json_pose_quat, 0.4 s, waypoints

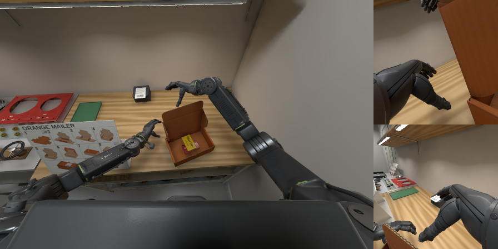R 572 73 1165, -18 64 -74, 83 51 24, 81, tips 12 -14 102, 17 92 102, 4 93 103, -11 93 100, -24 91 83. L 515 168 958, 42 -41 -81, -88 3 -47, 72, tips 13 3 105, 18 -83 105, 3 -82 106, -10 -82 102, -23 -82 89. Base. Head 0 56. Camera 126 3 1590, 56 0 -83, 0 -100 0
{"right": {"position": [0.572, 0.073, 1.165], "rotation": [0.240, -0.419, -0.835, -0.265], "gripper": 0.081, "thumb": [0.012, -0.014, 0.102], "index": [0.017, 0.092, 0.102], "middle": [0.004, 0.093, 0.103], "ring": [-0.011, 0.093, 0.100], "little": [-0.024, 0.091, 0.083]}, "left": {"position": [0.515, 0.168, 0.958], "rotation": [0.024, -0.626, 0.716, -0.309], "gripper": 0.072, "thumb": [0.013, 0.003, 0.105], "index": [0.018, -0.083, 0.105], "middle": [0.003, -0.082, 0.106], "ring": [-0.010, -0.082, 0.102], "little": [-0.023, -0.082, 0.089]}, "base": [0.000, 0.000, 0.000], "head": [0.002, 0.977]}

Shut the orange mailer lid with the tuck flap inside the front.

{"right": {"position": [0.573, 0.072, 1.154], "rotation": [0.240, -0.421, -0.834, -0.265], "thumb": [0.012, -0.013, 0.102], "middle": [0.004, 0.093, 0.104], "ring": [-0.011, 0.093, 0.101]}, "left": {"position": [0.515, 0.167, 0.959], "index": [0.018, -0.082, 0.105], "middle": [0.004, -0.082, 0.106], "little": [-0.023, -0.083, 0.089]}}
